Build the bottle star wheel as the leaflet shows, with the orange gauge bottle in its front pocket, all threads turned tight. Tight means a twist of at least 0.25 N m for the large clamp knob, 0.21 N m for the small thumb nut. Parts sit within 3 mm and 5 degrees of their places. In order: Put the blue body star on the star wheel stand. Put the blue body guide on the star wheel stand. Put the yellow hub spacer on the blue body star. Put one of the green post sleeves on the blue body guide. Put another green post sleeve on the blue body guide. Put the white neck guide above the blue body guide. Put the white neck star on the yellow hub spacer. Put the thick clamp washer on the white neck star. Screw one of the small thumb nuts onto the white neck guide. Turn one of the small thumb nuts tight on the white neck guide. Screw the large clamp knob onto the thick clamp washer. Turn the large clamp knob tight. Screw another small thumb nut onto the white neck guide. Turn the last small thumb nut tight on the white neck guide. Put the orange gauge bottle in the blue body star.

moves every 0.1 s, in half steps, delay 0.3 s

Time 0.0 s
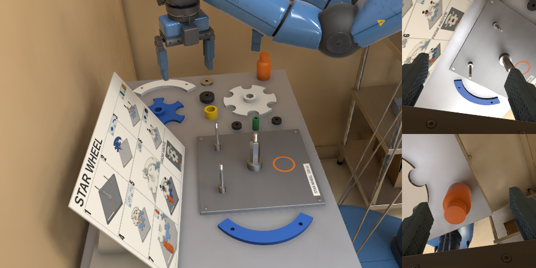C541 R539660554494600502523499597094e609618512 L486616440497600501593503536094e560584417

hold
R490500489499498506500 L508510491501496503500
R472500470499494513500 L522524475505488509497
R454500450499490522500 L538542458509478515500
R439500434497486532500 L550554445511472520496
R432500427497484536500 L555562439513468521500
R429498423499484537500 L558562438515468522500
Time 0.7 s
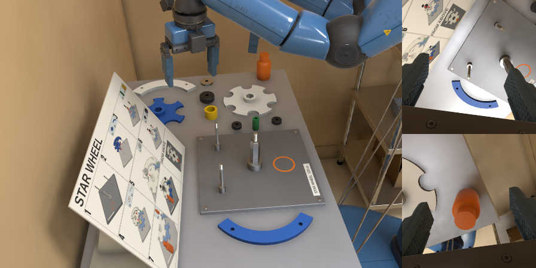C541 R534660550488599501520501598094e610618511 L489619437492600504590506542091e563589415

R427498422499486537500 L557562440515470520500
R426500424501486538500 L556562441516470518496
R426498424501486538500 L554562441518470519500
R428498425503486538500 L554562441520470520500
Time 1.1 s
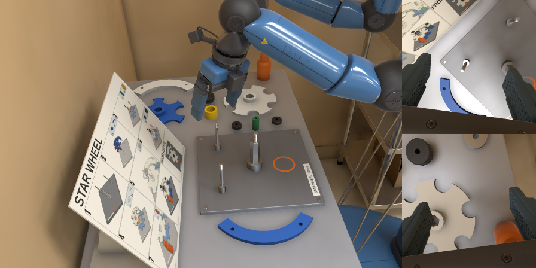C541 R519660533462593498507505600094e614619507 L501633423474596510576514564089e585608405

R433498427504488537500 L557562440522470518500
R439496434503488534500 L558560438522472518497
R451496448503490528500 L554558441521474518500
R462496462502494520500 L549554447521476516500
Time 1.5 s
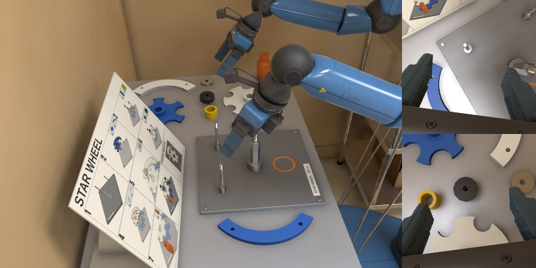C541 R501660515436577494494503600094e617619504 L515649408456588517554512583085e618619396

R477498477501498513500 L541544457519480512500
L530532467514486508500
L517520481507492505500
hold
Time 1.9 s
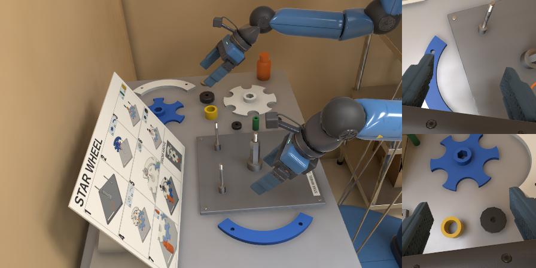C541 R493659506426567492489500599094e616619504 L526659397443580521539503592082e636619397

L501502498500500500500
hold
L500498500
B502500500
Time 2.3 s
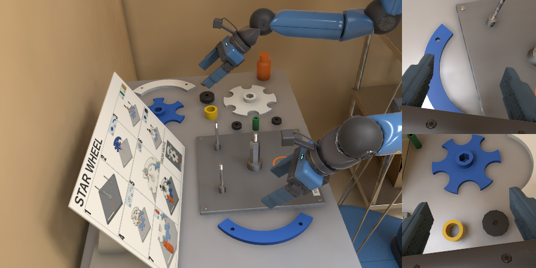C541 R493659505425566492489500599094e617619504 L529663394439577522534500594082e642618399

R500500500 B507501500
B515503500
B522504500
B528504500
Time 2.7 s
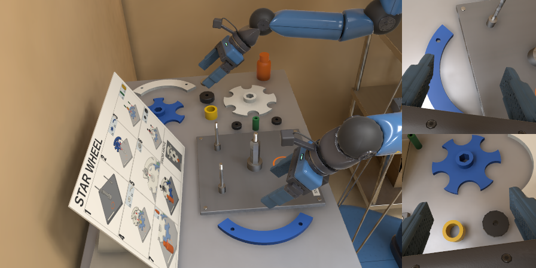C541 R492659505425565492489500599094e615619504 L528663394439576522534500594082e641618399

B532505500
B534505499
B534505499
B534505500
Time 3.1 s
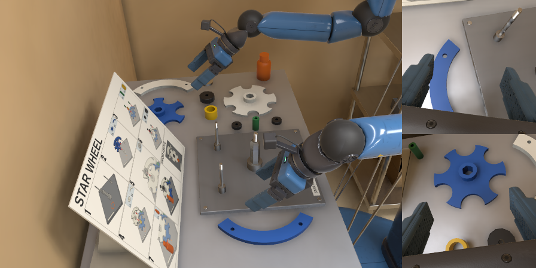C541 R482659503425565492489500599094e608619502 L518663391439577522534500594082e633618397

B531505500
B527504500
B522504500
B517503500
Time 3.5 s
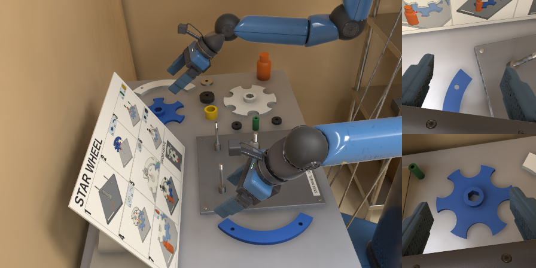C541 R466660500425566492489500599094e592619499 L502663389440577522534500594082e617618394

B509501499
hold
hold
hold
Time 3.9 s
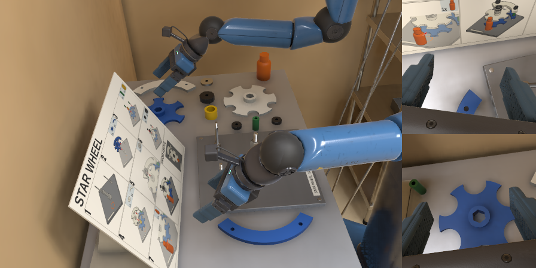C541 R457660498425566492489500599094e582619497 L492663386440577522534500594082e607618392

hold
hold
hold
hold
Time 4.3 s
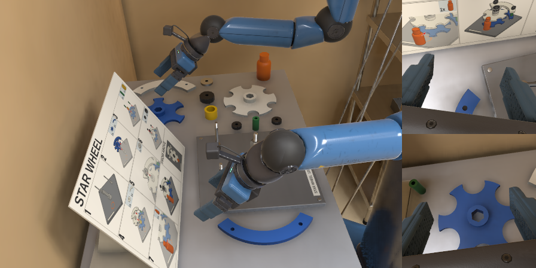C541 R458659499425565492489500599094e581619497 L494663387439577522534500594082e607618392

hold
hold
R499518502500500496490
R495544502501500492477
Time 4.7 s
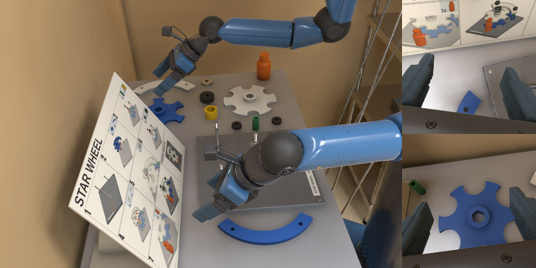C541 R457660498425566492489500599094e581619497 L493663387440577522534500594082e607618392

R490566502503500488500
R488576503502500486475
R488570503501502487500
R490558502501502494500
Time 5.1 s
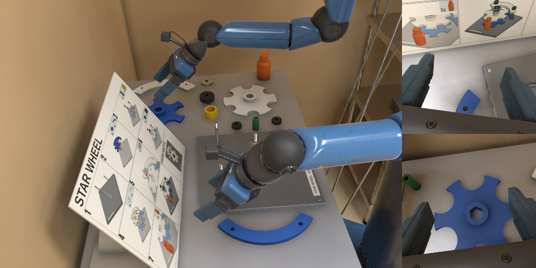C541 R457666499428569492489500599084e579619497 L493663387440577522534500594082e607618392

R493546501
R496534500
R496516498
hold
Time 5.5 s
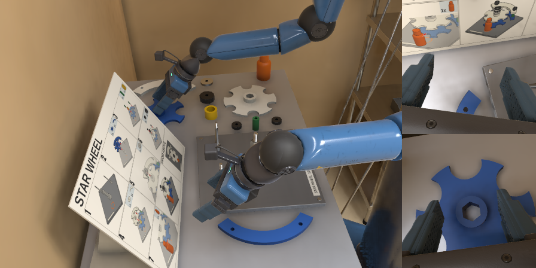C541 R454681499433574493490500600067e571618497 L493663387440577522534500594082e607618392

hold
hold
R500500500501500498460
R500500500501500498460
R500498500500500500460
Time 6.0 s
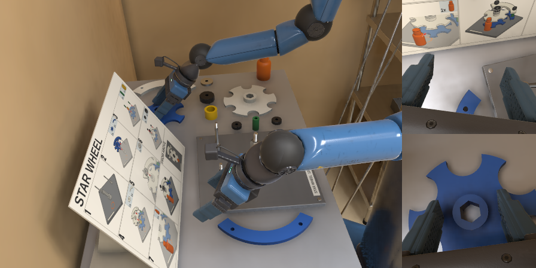C541 R453684499433574493490500600067e569617498 L493663387440577522534500594082e607618392

R502500501500500500460
R502500501500500500460
R500500500500500500462
hold
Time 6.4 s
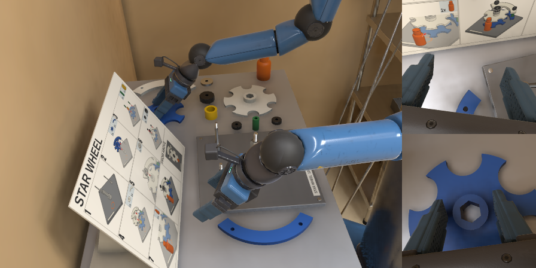C541 R453684499433574494490500600050e569617498 L493663387440577522534500594082e607618392

hold
R509472495500496500500
R522446485501492498500
R542436468502484494500
R564436454503476493500
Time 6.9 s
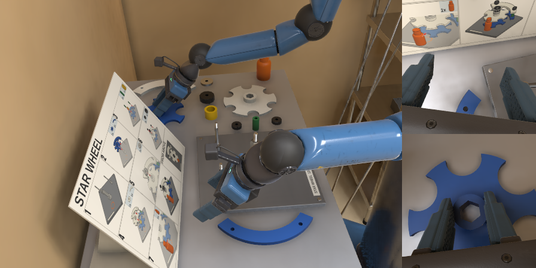C541 R454684499434574493490500599037e570618497 L493663387440577522534500594082e607618392

R573436447503472493500
R574436445503472493500
R571438446501472492500
R572440444501470494500
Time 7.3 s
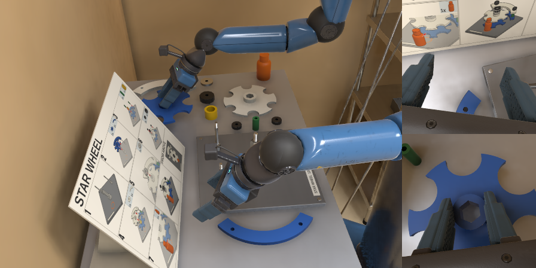C541 R463672493437577487478498598037e579619497 L493663387440577522534500594082e607618392

R573442442501470494500
R575444439500468496500
R577452433499468497500
R578460427496468498500
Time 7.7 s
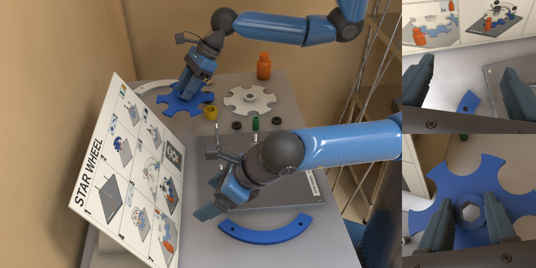C541 R481656479447581475455498589037e593619496 L493663387440577522534500594082e607618392

R575470422496466500500
R574482419495466502500
R572494414493468501500
R571504413492470503500
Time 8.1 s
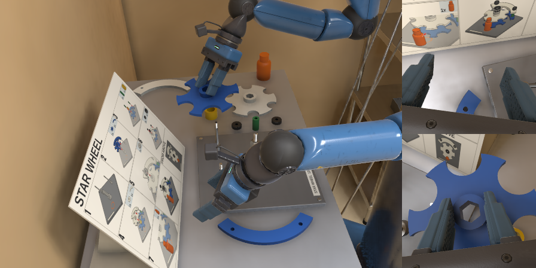C541 R496647466455581464438500578037e600618498 L493663387440577522534500594082e607618392

R564512412491470505500
R558518416491472507500
R547520433493480506500
R531516453494486504500
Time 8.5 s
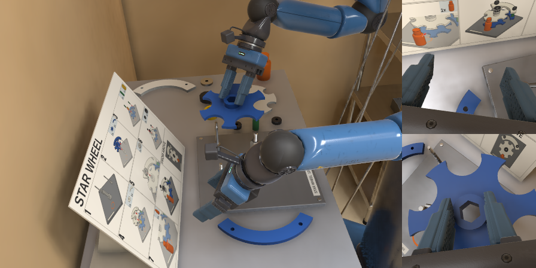C541 R512645448463579451421501561037e607617503 L493663387440577522534500594082e607618392

R516510474
hold
hold
hold
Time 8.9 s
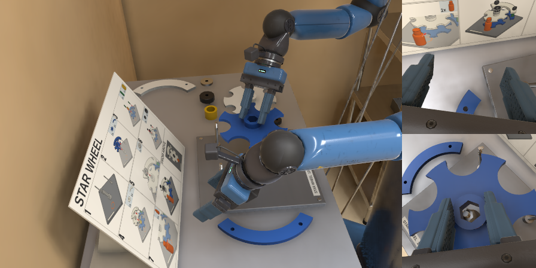C541 R522649433469575442412500547037e608616509 L493663387440577522534500594082e607618392

R504518502500498500500
R504534500
R504538500
R502534501
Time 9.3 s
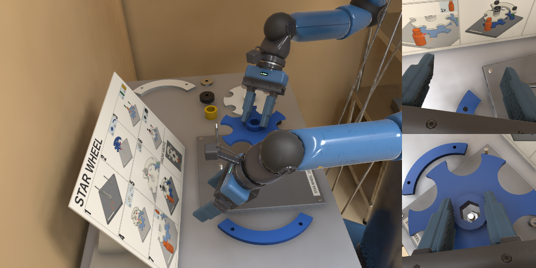C541 R523650432469574441411500546037e608616509 L493663387440577522534500594082e607618392

R502524501
R500514500
R500510500
R500510500
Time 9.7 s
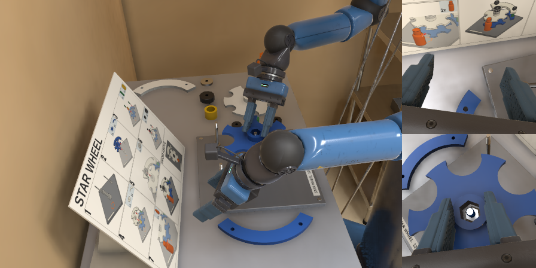C541 R524659432470575441411500546037e609615510 L493663387440577522534500594082e607618392

hold
hold
hold
R500522500
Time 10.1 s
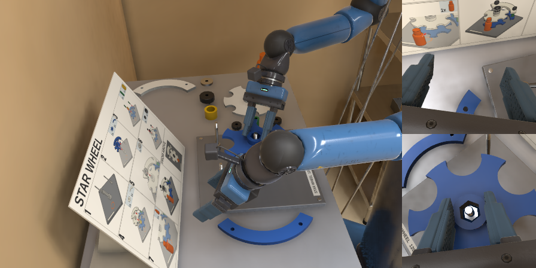C541 R524661432470575441411500546037e609615510 L493663387440577522534500594082e607618392

R500546500
R500556500
R502556501
R501544503
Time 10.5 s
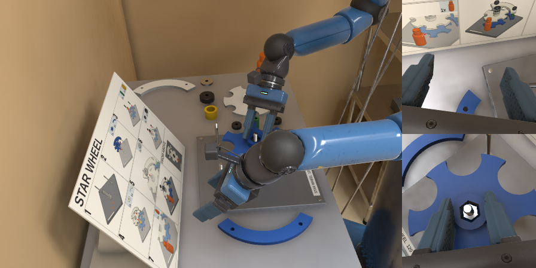C541 R524666432470575441411500546037e609616510 L493663387440577522534500594082e607618392

R499530502
R500516500
hold
hold
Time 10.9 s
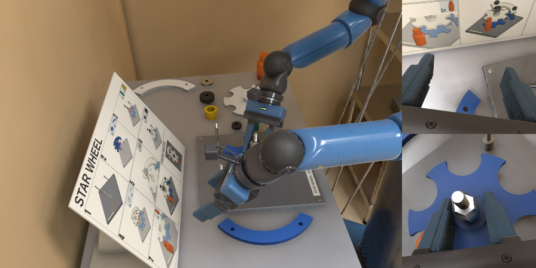C541 R524676432470574441411500546037e608616509 L493663387440577522534500594082e607618392

R502502501500500500519
hold
hold
hold
R500498500
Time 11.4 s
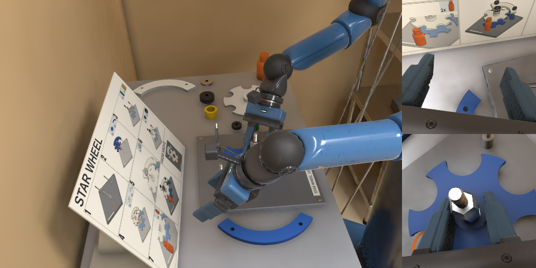C541 R524677432469574441411500546037e608616509 L493663387440577522534500594082e607618392

hold
hold
hold
R507482514 L507504499497500492500
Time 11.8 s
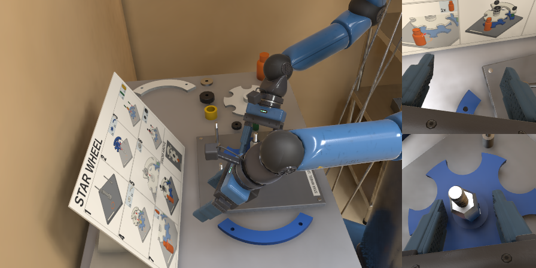C541 R524677432469574441411500546056e608616509 L493663387440577522534500594082e607618392

R512464532500500500518 L514508497495500482500
R504466550501502498500 L521510496491498474500
R487478564503506497534 L528512495488498467500
R464494574506514496500 L529514493487498464500
R448506580507522494500 L529516493488498462500
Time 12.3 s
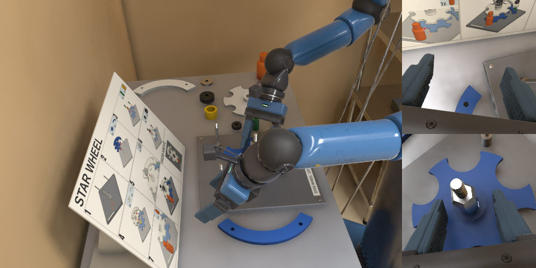C541 R525673436469574441411500546056e611615510 L494664386445581520534500594082e605618391

R441500586506528496500 L529516493486498461500
R443492591506534496500 L531514494486500461500
R447488592506536496500 L528510495488500467500
R447486592503536497500 L524508495490498472500
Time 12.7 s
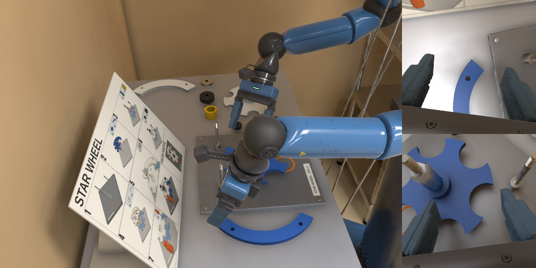C541 R519671452466577446416501555082e615615504 L501667385468594511533500595082e599619389

R447486592502536501500 L519506497492498479500
R448486591502536501500 L514504497496500485500
R447486592501538503500
R447486592500538504500 L503500499499500497500
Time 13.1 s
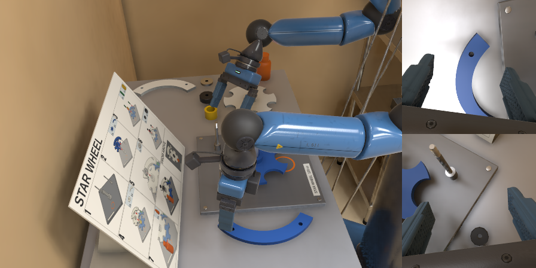C541 R506668472456580459433501574090e612616496 L507670384493600502532500595082e591619388

R451486583500534504500
R457488575500530504500
R466490559500522504500
R476492540498516504500
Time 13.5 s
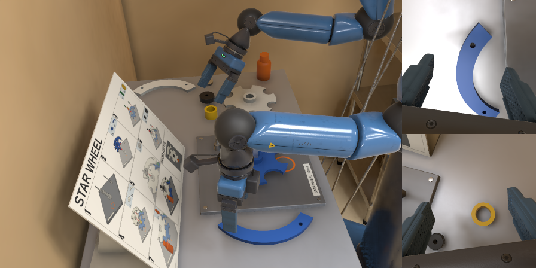C541 R495665492445579473456501590090e606617492 L509670383500600500531500595082e589619388

R489496521
R498498506 L500500500
hold
hold
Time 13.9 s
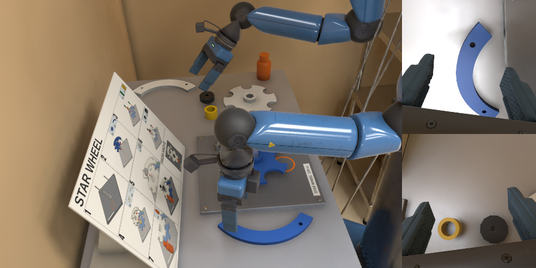C541 R487663506439577482473501596090e600618492 L509670383500600500531500595082e589619388

R500500500 L512522497500500500487
L526546491500500500474
L531560489
L529566489500500500481
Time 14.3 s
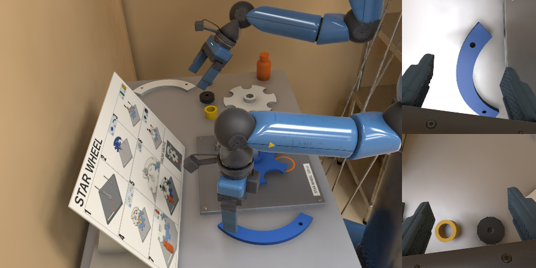C541 R487663506438577483473500596090e599618492 L509670383500600500531500595082e588619388

L518560493
L508544497
L503524499
L500508500
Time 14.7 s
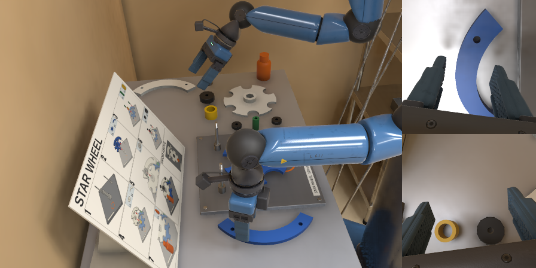C541 R487663506438577483473500596090e599618492 L516685381501600500531500595055e595619389

hold
hold
hold
hold
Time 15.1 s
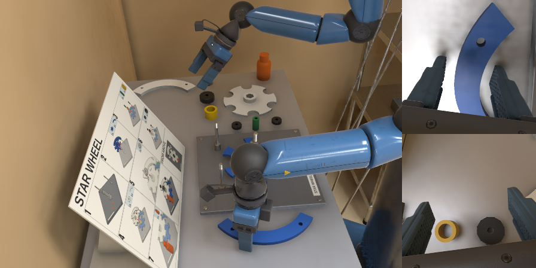C541 R487663506438577483473500596090e599618492 L516689381500600500531500595055e595619389

L500498500500500500460
L500498500500500500460
L500500500500500500460
hold
L500500500500500500461
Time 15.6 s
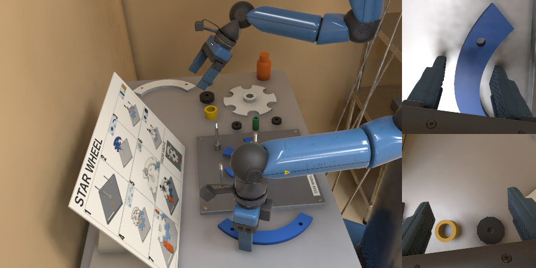C541 R487663506438577483473500596090e599618492 L516689381500600500531500595055e595619389

hold
hold
hold
hold
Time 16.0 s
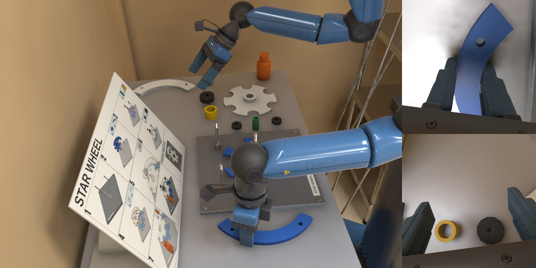C541 R487663506438577483473500596090e599618492 L516689381500600500531500595031e595619389

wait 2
L496472505502502501500
L489444510502510501500
L472434525500526500500
L452432540500540500500
L442432549500548500500
L440436553500550500500
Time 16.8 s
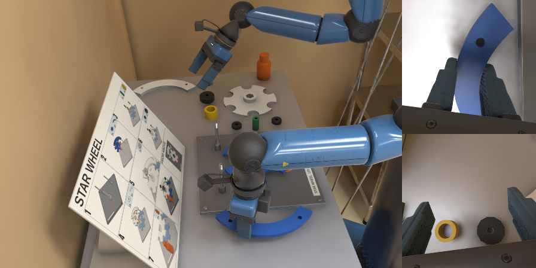C541 R487663506438577483473500596090e599618492 L514681383500600500537500593031e594619389

L443440560500554500500
L453444569500558500500
L468450580501560498500
L481460588501560498500
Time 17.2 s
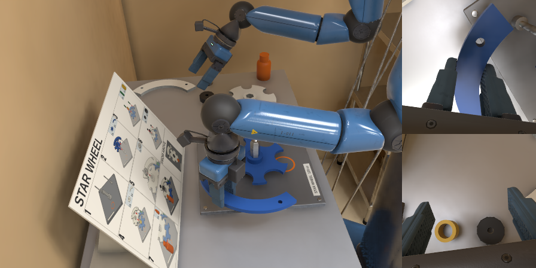C541 R487663506438577483473500596090e599618492 L501667394499600500569501573031e583619389

L499474593502558501500
L514484598502556501500
L525492598500554500500
L530498596500550500500
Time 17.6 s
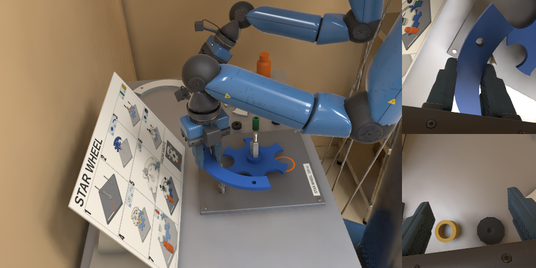C541 R487663506438577483473500596090e599618492 L495657412500600500594500534031e571616393

L529500589503546499500
L526502581503542499500
L518514558500536500500
L510522533500528500500
